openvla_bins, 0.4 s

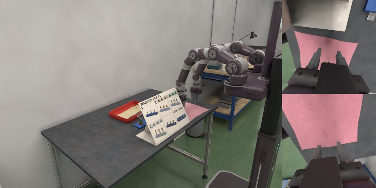R 506 56 1821, 4 94 34, -67 -22 71, 50. L 332 116 1674, 4 94 35, -67 -23 71, 50. Base. Camera 761, -4 -94 -34

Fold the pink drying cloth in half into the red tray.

131 159 135 128 128 128 137 131 159 135 128 128 128 136 128 128 128
